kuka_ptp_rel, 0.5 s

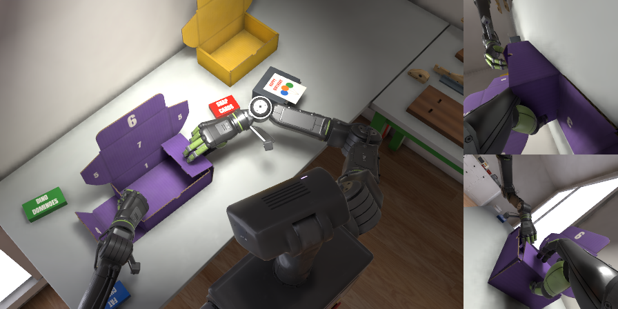R joints 37 53 -42 99 128 -48 -83, 476 -123 86, 30 60 -74, 0 78 63, 48, tips 14 15 125, 24 78 125, 6 77 125, -10 41 66, -21 39 59. L joints 43 50 -61 117 32 -34 -41, 520 105 41, 86 0 -51, 3 100 4, 0, tips 15 -39 124, 23 -53 125, 7 -52 125, -10 -43 56, -22 -41 51. Torso joints 281. Base. Camera -113 264 1234, 39 -35 -85, -66 -75 0

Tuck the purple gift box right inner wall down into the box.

R: PTP_REL {A1 12.59, A2 2.95, A3 -13.39, A4 10.71, A5 -29.85, A6 4.88, A7 23.83}
R: GRIP(33.0)
R: SET_thumb({thumb_x 0.6, thumb_y 7.8, thumb_z -1.0})
R: SET_index({index_x -0.3, index_y -5.1, index_z -0.1})
R: SET_middle({middle_x 0.0, middle_y -5.4, middle_z -0.8})
R: SET_ring({ring_x 0.0, ring_y -0.1, ring_z -3.1})
R: SET_little({little_x -0.3, little_y 0.0, little_z -3.1})
